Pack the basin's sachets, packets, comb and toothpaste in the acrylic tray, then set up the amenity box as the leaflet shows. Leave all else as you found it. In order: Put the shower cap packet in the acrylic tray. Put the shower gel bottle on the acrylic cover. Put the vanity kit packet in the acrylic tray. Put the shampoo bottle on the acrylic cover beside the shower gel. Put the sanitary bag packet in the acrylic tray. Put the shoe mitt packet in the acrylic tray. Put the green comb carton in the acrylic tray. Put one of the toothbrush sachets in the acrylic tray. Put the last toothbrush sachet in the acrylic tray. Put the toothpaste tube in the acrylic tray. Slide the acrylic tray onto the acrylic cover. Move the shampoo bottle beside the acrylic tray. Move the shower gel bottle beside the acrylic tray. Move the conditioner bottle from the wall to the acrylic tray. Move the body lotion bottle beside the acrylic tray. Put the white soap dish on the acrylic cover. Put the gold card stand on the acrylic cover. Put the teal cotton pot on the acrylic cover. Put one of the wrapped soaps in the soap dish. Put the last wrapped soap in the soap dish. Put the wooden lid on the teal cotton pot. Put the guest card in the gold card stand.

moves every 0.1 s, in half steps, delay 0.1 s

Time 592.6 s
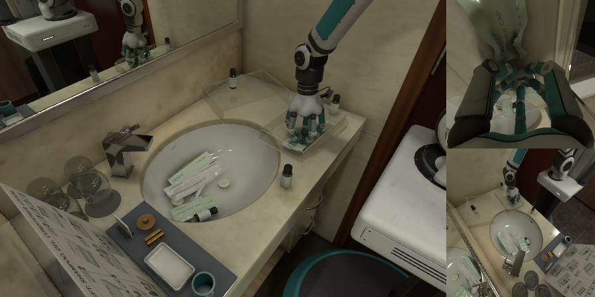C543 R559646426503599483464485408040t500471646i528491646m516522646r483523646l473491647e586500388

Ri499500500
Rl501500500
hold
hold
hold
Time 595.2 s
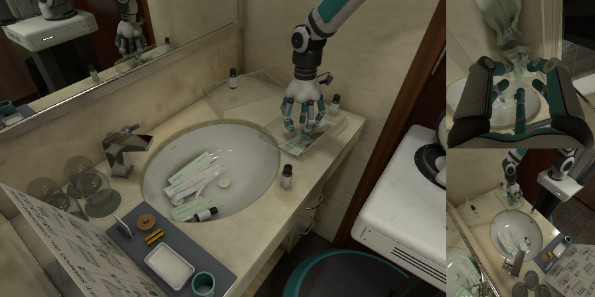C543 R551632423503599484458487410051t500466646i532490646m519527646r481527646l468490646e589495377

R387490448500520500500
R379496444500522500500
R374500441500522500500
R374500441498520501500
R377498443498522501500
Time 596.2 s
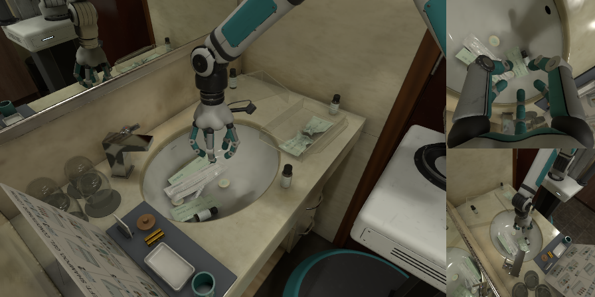C543 R488632395500599484428489431054t500465646i533489646m520528647r480529646l467489646e562505371

R409586460498522501500
R426604468499522502500
R443608475499520502500
R454598480501518502500
R467574487501512502500
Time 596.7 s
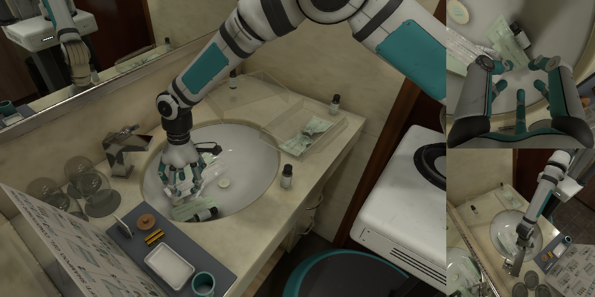C543 R466657385498599483416489446054t500465646i534489646m520528647r480529646l467489646e542525371

R478548490501506502500
R491524497
hold
hold
hold
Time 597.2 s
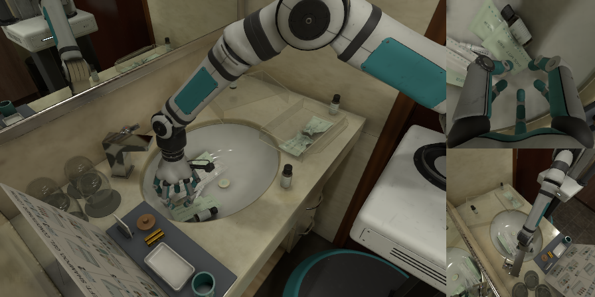C543 R462666383496599484414489450054t500465646i533489646m520528647r480529646l467489646e535534371

hold
R502520501496502501500
R502542501492502500500
R502554499
R501552498496500501500
R501540496
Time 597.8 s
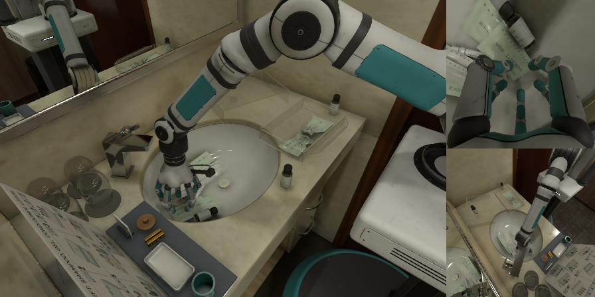C543 R462675383496598480414487451054t500465646i533489646m520528647r480529646l467489646e532542373

R501528496
hold
R502502499
hold
hold
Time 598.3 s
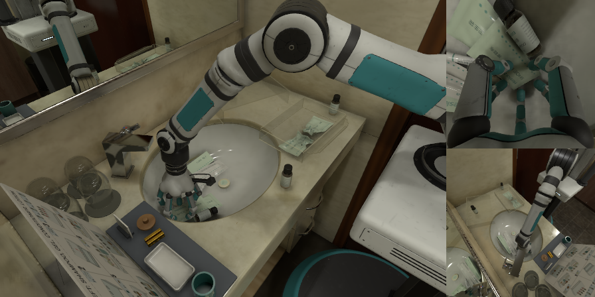C543 R462680383496598479414486451054t500465646i534489646m520528647r480529646l467489646e531545374

Rt500501500i499500500m499499500r500499500l501500500
Rt500504500i496501500m497496500r502497500l504501500
Rt500505500
Rt500504500i496502500m497496500r502497500l504502500
Rt500505500i496502500m497496500r502497500l505502500
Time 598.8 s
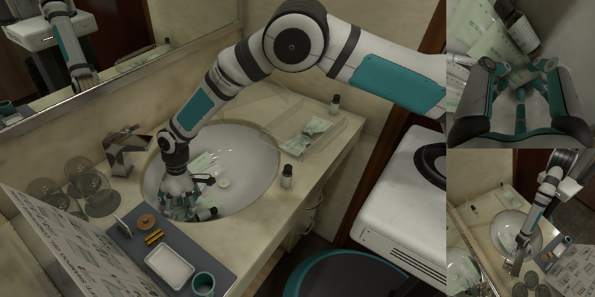C543 R462680383496598479414486451045t500470646i530490646m518525647r482526646l470490647e531545374

Rt500504500i496502500m497496500r502497500
Rt500504500i496501500m497496500r502497500l505501500
Rt500504500i496501500m497496500r502496500l505501500
Rt500504500i496501500m497496500r502496500l505501500
Rt500504500i496501500m497496500r502497500l505502500
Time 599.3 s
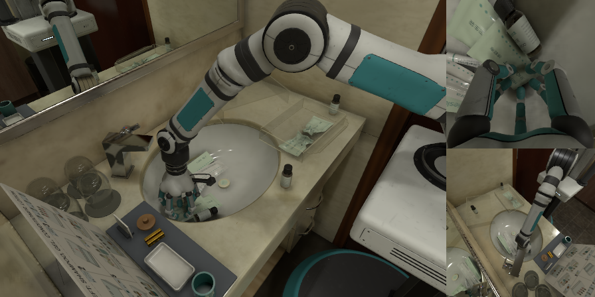C543 R462680383496598479414486451033t500476646i524492646m514519647r484521646l477492647e531545374

Rt500504500i495501500m497496500r503497500l505502500
Rt500504500i495501500m497496500r503497500l505502500
Rt500504500i495502500m497495500r503496500l505502500
Rt500505500i495502500m497495500r502496500l505502500
Rt500505500i495502500m497495500r502496500l505502500
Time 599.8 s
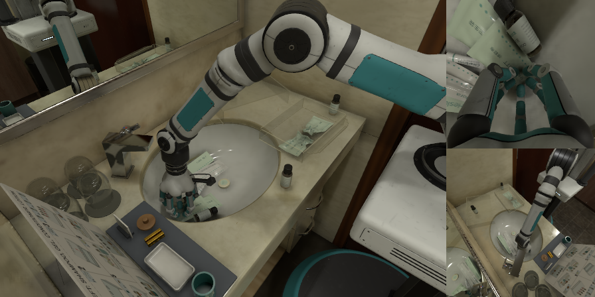C543 R462680383496598479414486451021t500482646i519494647m510514647r488517646l483495647e531545374

Rt500505500i495502500m496495500r503496500l506502500
Rt500505500i495502500r503496500l505502500
Rt500504500i495502500m498498499r503496500
Rr503496500
R502500499i497501499r503496500l502500499
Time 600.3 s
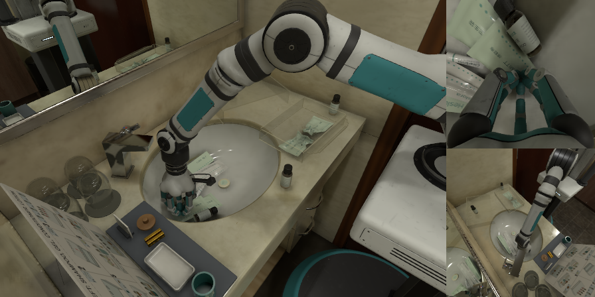C543 R462680383496598479414486451009t500489647i512496647m506509647r491512647l489497648e531545374

R501504498t500504498i494502496m497495497r503496497l506501496
R501506498t500501500i497501499m500499500r502497499l502500499
R502508499t500501500
R504508499
R503508497
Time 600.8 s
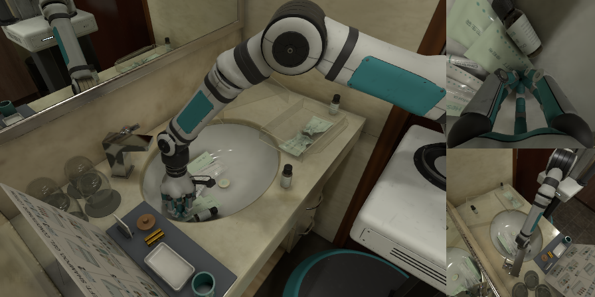C543 R461682382496598479414486451007t500489647i512496648m506509647r492511648l489497647e531546374

R501506498
R501506498
R502506499r502498499
R502506499t500502499i497501498r502498499l502500499
Rr502498499
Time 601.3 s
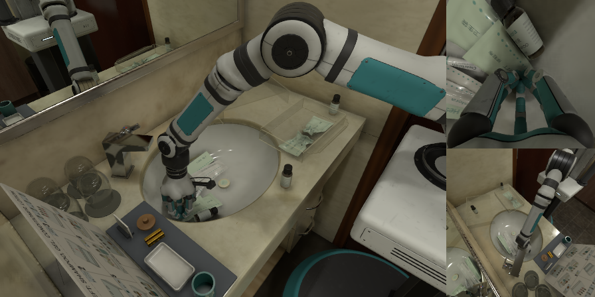C543 R461683382496598479414486451006t500489647i511496648m506508647r493509647l489497647e530547374

Ri497501498r502497499
R503506497i496501498l503501499
Rm499500500
Rt500503498i496502498l503501498
R504506499
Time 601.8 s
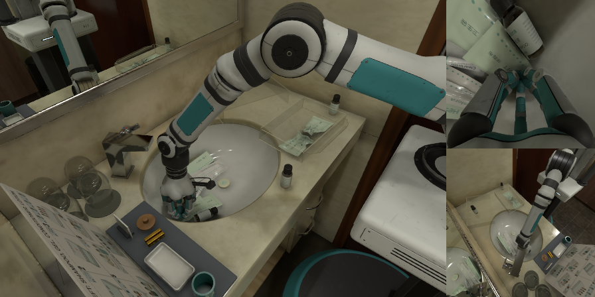C543 R461683382496598479414486451004t500489647i511496647m506508646r494508647l490497647e530547373

Ri496503498l503501498
Rr501498499
Ri495503498
R502494501l504501498
R502482501t500502499m499501500
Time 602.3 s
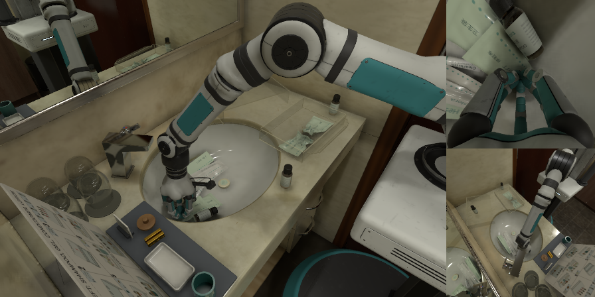C543 R461683382496598479414486451004t500489647i510496647m506508647r494508647l489497647e530547373

R505470503t500501500l502501499
R505458503i498501498m499499499r501498499
R504456505i499500499r501499499l501500499
R504458505l502500499
R503468503
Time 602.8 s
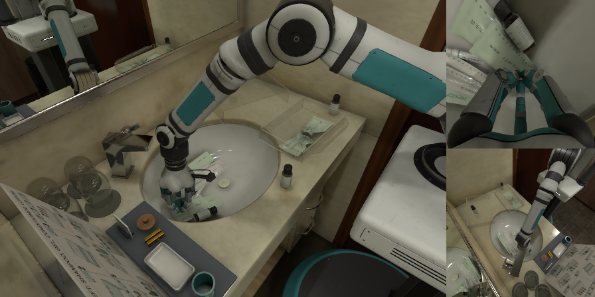C543 R462674383496598479414486451007t500489647i512496648m507509647r493510648l488496647e533540373

hold
hold
R502498499
hold
hold
hold
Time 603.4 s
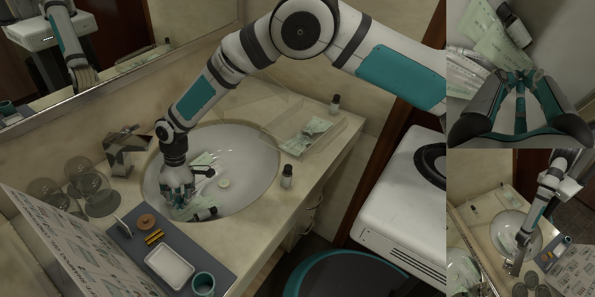C543 R462672383496598479414486451007t500489647i512496648m507509647r493510648l488496647e534539373

Rt500500499i499500499m500500499r500499499l501500499
Rt500497499i502499499m502502499r498502499l498499499
Rt500493499i505498499m504505499r496505499l494498499
Rt500491500i508497500m505508500r495507500l492497500
Rt500489500i511497500m507509500r494509500l489497500
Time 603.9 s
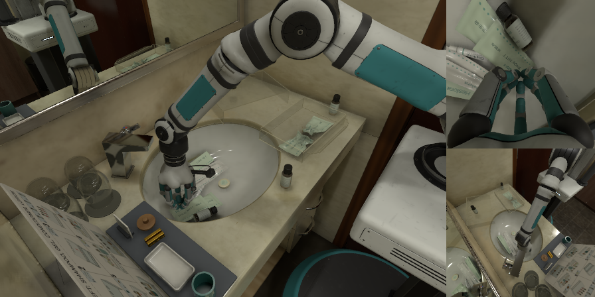C543 R462672383496598479414486451014t500484646i514495646m509512646r491512646l486495646e534539373

Rt500489500i512496500m507510500r493510500l489496500
Rt500489500i512496500m507510500r493510500l488496500
Rt500489500i512496500m507510500r493510500l488496500
Rt500492500r495507500
Rt500495500
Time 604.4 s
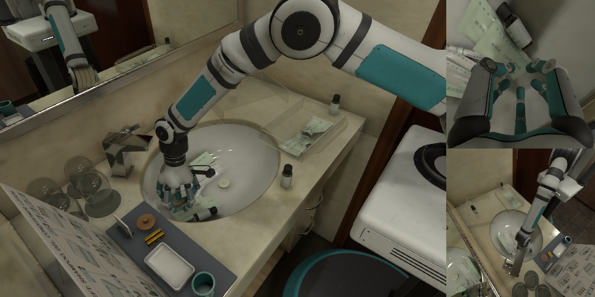C543 R462672383496598479414486451045t500469646i529490647m518525646r482524646l471491646e534539373

Rr498502500
hold
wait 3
R502502499502498501500
R502506499504498501500
R504510499506496500500
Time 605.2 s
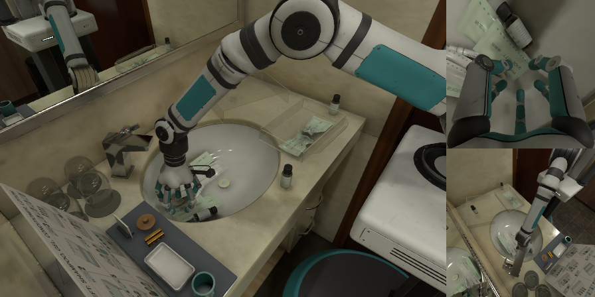C543 R462672383496598480414486450055t500464646i534489647m521529646r479529646l466489646e533539373

R502510499508496500500
R504510499508496500500
R504510499509496502500
R503512497507496502500
R501512498504496501500
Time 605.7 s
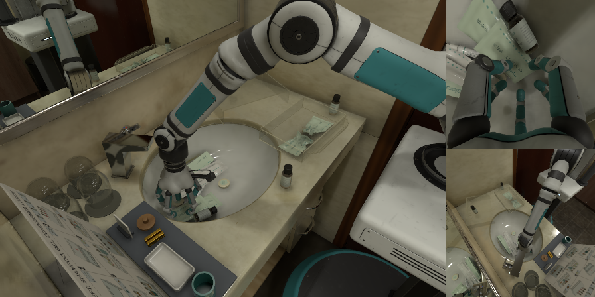C543 R462675383496599487416489447055t500464646i534489647m521529646r479529646l466489646e532540371

R502512499504498499500
R502512499
R501514498
R501512498
R502508499
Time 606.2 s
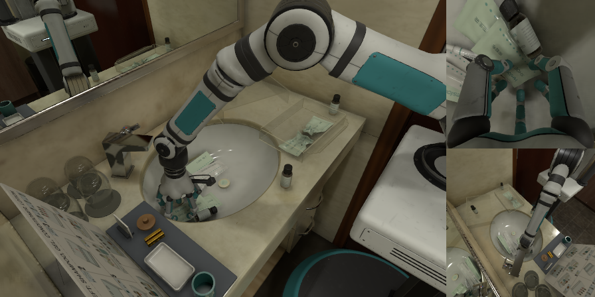C543 R462679382497599489417491445055t500464646i534489647m521529646r479529646l466489646e531542370

hold
hold
hold
hold
hold
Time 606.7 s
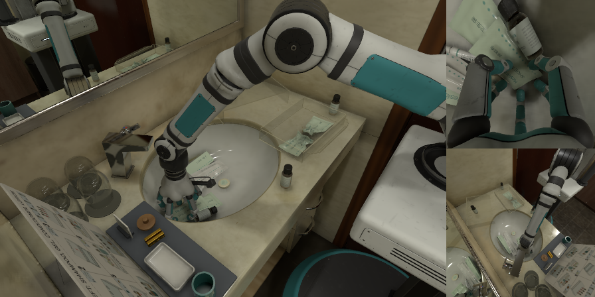C543 R462681382497599489417491445055t500464646i534489647m521529646r479529646l466489646e531543370

hold
R502500499
R502504499
R502506499
R502504499
R502504499
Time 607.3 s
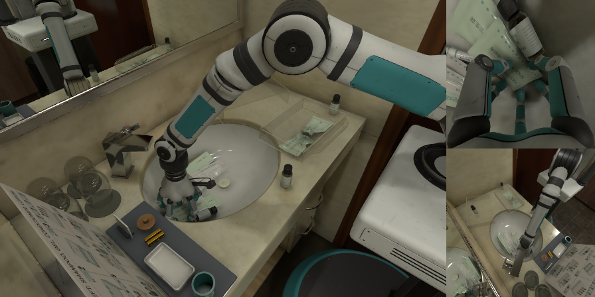C543 R462682382497599489417491445055t500464646i534489647m521529646r479529646l466489646e530544370

R502506499m501501501
hold
hold
hold
Rm502503502
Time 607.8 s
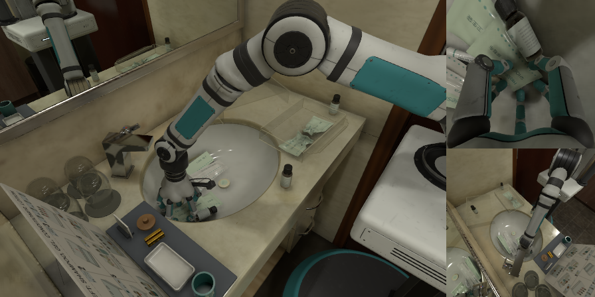C543 R461682382496599489417491445054t500464646i534489646m520527645r479529646l466489646e530545370

Rm502504503l499500501
hold
Rt500503500i497501500m499500501r502498500l503501500
Rt500504500i495501500m498498501r503497500l505502500
R504506499t500505500r503497500l505502500
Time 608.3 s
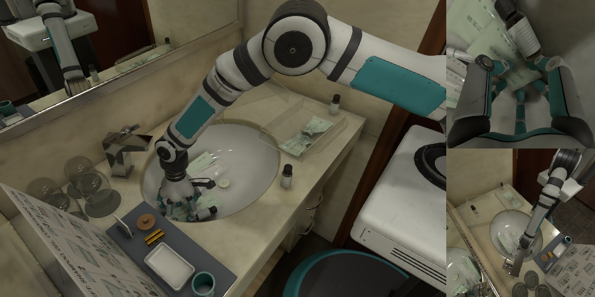C543 R461682382496599489417491445050t500466646i532490647m519526646r480527646l468490647e530545370

Rt500504500i495501500m498498501r503497500l505502500
Rt500504500i495502500m498498501r502497500l505501500
Rt500504500r502496500l505501500
Rt500504500i495502500m498498501r502496500l505501500
Rt500504500i495502500m498498501r502496500l505502500
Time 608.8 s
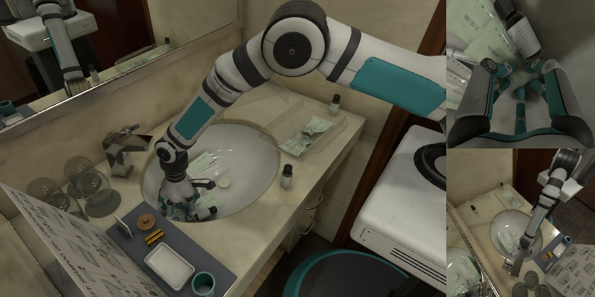C543 R461683382496599489417491445038t500473646i526491647m515521646r483523646l475492647e530545370

Rt500505500i495502500m498498501r503496500l506502500
Rt500505500i495502500m498497501l506502500
Rt500505500i495502500m498497501r503496500l506502499
Rt500505500i494502500m498497501r503496500l506502499
Rt500505500i494502500m497496500r503496500l506502499
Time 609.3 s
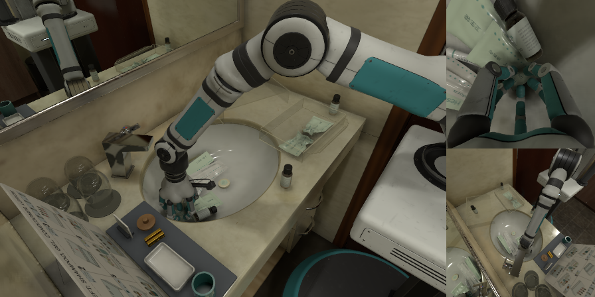C543 R462683382497599489417491445026t500479647i519494647m512516647r487518647l482494647e530545370

Rt500506500i494502500m497496500r503496500l505502500
Rt500506500i494502500m497496500r503495500l505502500
Rt500506500i494502499m497495500r503495500l506502500
Rt500506500i495502499m497495500r504495500
Rt500504499m497495499r504495499
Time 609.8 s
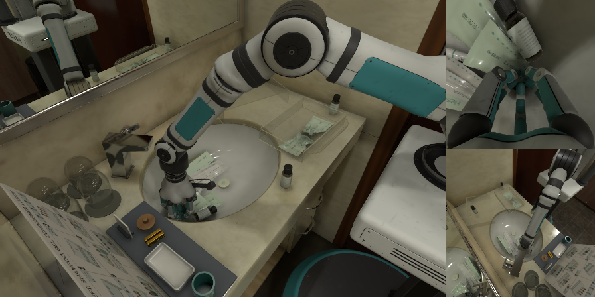C543 R462683382497599489417491445012t500487647i513496648m508512648r491513648l487496648e530545370

Rt500504498i493503497m497495497r504495497l507502497
Rt500502499i497501498m498497498r503496499l503501498
Rt500501500m498497499
Ri497501498l503500498
Rm498496499
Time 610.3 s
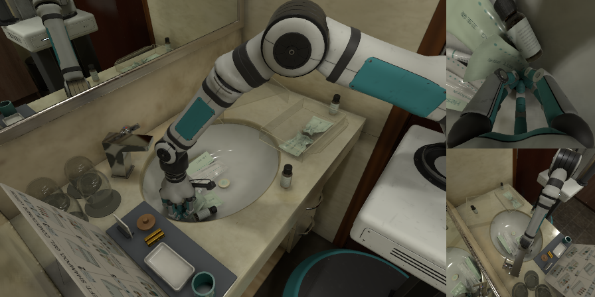C543 R462683382497599489417491445007t500489647i512496647m507510648r494509647l488497647e530545370

Ri496501498r501498499l504501498
R502502499i495501498m498496498l505501498
hold
Rm497496497r501498499
R504502499i495502498l505501497
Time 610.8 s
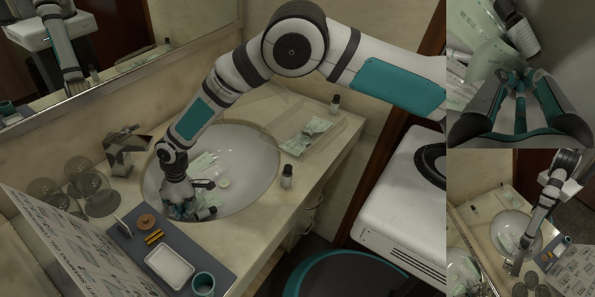C543 R462683382497599489417491445005t500489647i511496647m507509648r494508647l489497647e530545370

Rm497496497l506501497
Ri495502497
R502504499t500501499i495502497
Ri494502497m498496497r501499499
Rt500502499m498495497l506502497
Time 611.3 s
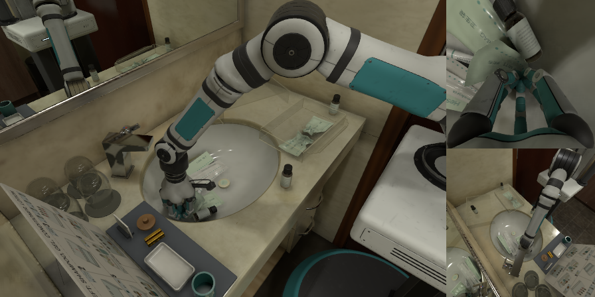C543 R461683382497599489417491445004t500489647i510497647m506509647r494507646l490496647e530545370

hold
R504504499
hold
Rt500501499i494502497m497495497r500499500l506502497
hold
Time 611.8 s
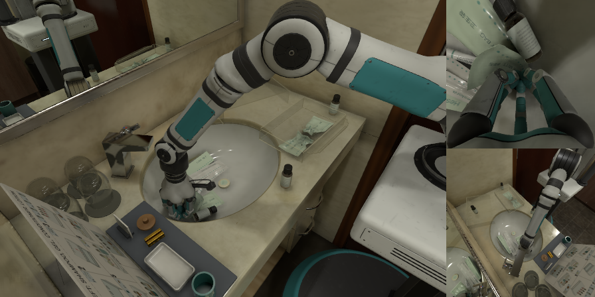C543 R462683382497599489417491445005t500489647i510497647m506509647r495508646l490496647e530545370

hold
hold
Rl506503497
Rm497494497
Rr499499500
Rl507503496
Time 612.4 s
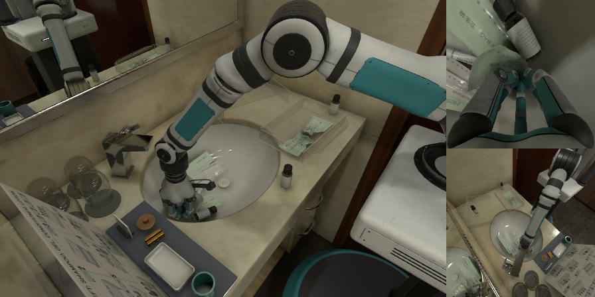C543 R462683382497599489417491445005t500488647i510496647m506508647r495508646l490496647e530545370

Ri494503496
Rm496495496
Rl503501498
Ri494503497l501501499
hold
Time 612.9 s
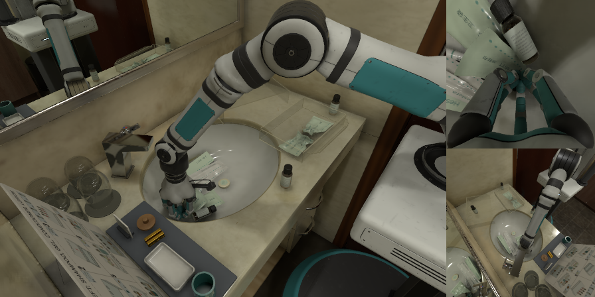C543 R462683382497599489417491445005t500488647i509497646m506508647r494508646l490496647e530545370

hold
hold
hold
hold
Rl503502499
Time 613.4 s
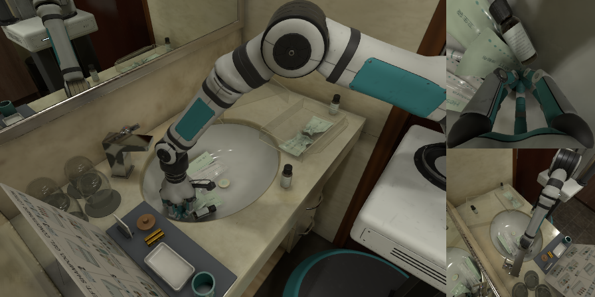C543 R462683382497599489417491445005t500488647i509497647m506508646r494508646l489496647e530545370

Rr499499501
R501502498
R496500493l504502498
R490496488
R488494487
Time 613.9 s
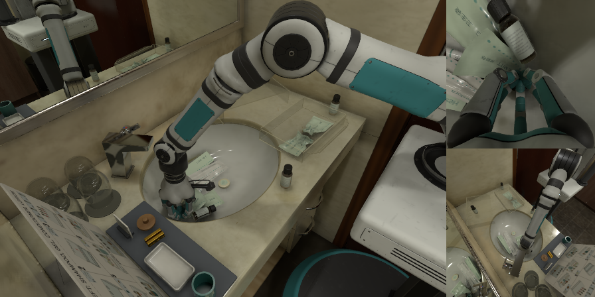C543 R461683381497599489417491445005t500488647i509496647m506508646r494507647l489496648e530546369

R488492489i495504497m497495497l503502498
R494484493r501501500
R502474499r501501499l502502498
R507464504l502501499
R510456505i496502497m498497498r502499498
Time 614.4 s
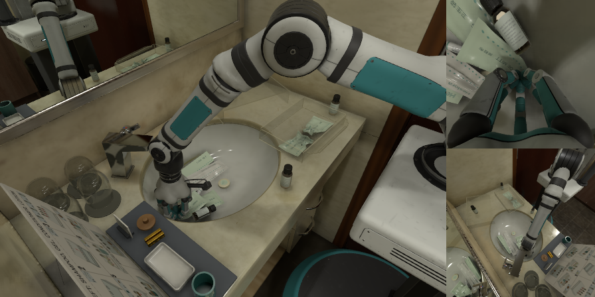C543 R459678380497599489417491445006t500488647i510497647m505507646r492510648l489496647e531542368

R512454505i499500499m500499500
R511458503m501500501r502498499
R509476502i499501499
Ri498501499
hold
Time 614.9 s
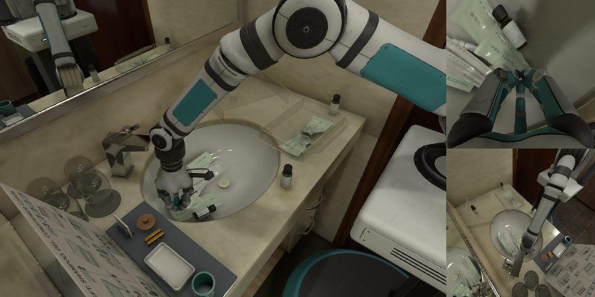C543 R461670381497599489417491445007t500488647i511496647m506509647r492510648l489496647e533536368

Rm500499499
Ri498501499
hold
hold
hold
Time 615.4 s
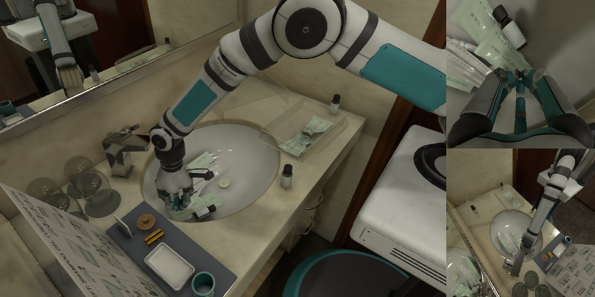C543 R461670381497599489417491445007t500488647i511496647m506509647r492510648l489496647e533536368

hold
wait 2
R502478499t500498500i501500499m501502500r500501499l498499499
R502458501499500502500t500495500i505498499m504505500r498504499l495498499
R509440503496500507500t500492500i508497500m505507500r496506499l492497500
R525436505491502511500t500490500i510497500m507509500r494508500l490497500
